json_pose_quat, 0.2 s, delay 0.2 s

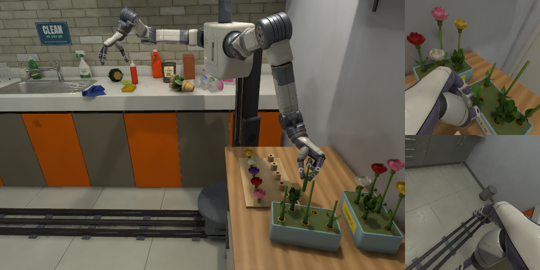R 617 -96 440, 0 0 -100, 100 0 0, 96, tips 15 -12 123, 21 106 124, 4 106 125, -13 107 122, -28 104 102. L 133 773 162, 56 43 -71, 61 -80 0, 1, tips 15 -36 124, 16 -57 125, 6 -45 63, -10 -42 56, -22 -41 51. Camera 708 1282 670, -33 -83 -45, -92 38 -2
{"right": {"position": [0.617, -0.096, 0.440], "rotation": [0.000, -0.707, -0.707, 0.000], "gripper": 0.096, "thumb": [0.015, -0.012, 0.123], "index": [0.021, 0.106, 0.124], "middle": [0.004, 0.106, 0.125], "ring": [-0.013, 0.107, 0.122], "little": [-0.028, 0.104, 0.102]}, "left": {"position": [0.133, 0.773, 0.162], "rotation": [0.121, -0.875, -0.296, -0.364], "gripper": 0.001, "thumb": [0.015, -0.036, 0.124], "index": [0.016, -0.057, 0.125], "middle": [0.006, -0.045, 0.063], "ring": [-0.010, -0.042, 0.056], "little": [-0.022, -0.041, 0.051]}}

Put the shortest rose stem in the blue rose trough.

{"left": {"position": [0.142, 0.839, 0.146], "rotation": [0.130, -0.868, -0.317, -0.360], "gripper": 0.000, "thumb": [0.016, -0.049, 0.119], "index": [0.018, -0.045, 0.121], "middle": [0.006, -0.045, 0.062], "ring": [-0.011, -0.042, 0.056]}}
